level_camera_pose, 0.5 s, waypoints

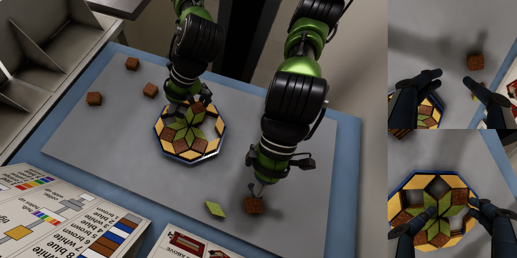R -5 508 319, 19 97 11, 84 -22 49, 60, tips 0 -39 146, 12 38 146, -12 38 147. L 143 490 118, 0 100 0, -19 0 -98, 39, tips 0 29 146, 12 -27 147, -12 -28 147. Base. Camera 587, 0 90 44, 100 0 0
R499627330519597511584478549060t500500500i500500500m500500500 L536623280500600500481500402039t500500500i500500500m500500500 B500500500

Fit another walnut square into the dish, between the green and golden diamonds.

R496625331500600500586500550060t500500499
